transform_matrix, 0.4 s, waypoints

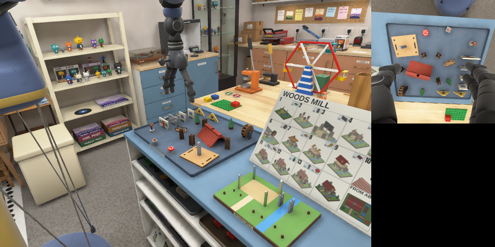R 605 -350 242, 0 -1 -100, 18 98 -1, 140, tips 0 -82 177, 15 80 179, -15 80 179. Camera -47 -1036 544, 63 64 -43, 69 -72 -7
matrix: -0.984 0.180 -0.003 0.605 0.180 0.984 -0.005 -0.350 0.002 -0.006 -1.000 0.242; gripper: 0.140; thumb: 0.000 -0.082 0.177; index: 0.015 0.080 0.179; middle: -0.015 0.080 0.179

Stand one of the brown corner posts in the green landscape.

matrix: -0.976 0.220 -0.003 0.621 0.220 0.976 -0.009 -0.397 0.001 -0.009 -1.000 0.154; gripper: 0.115; thumb: 0.000 -0.071 0.177; index: 0.015 0.063 0.178; middle: -0.015 0.063 0.178
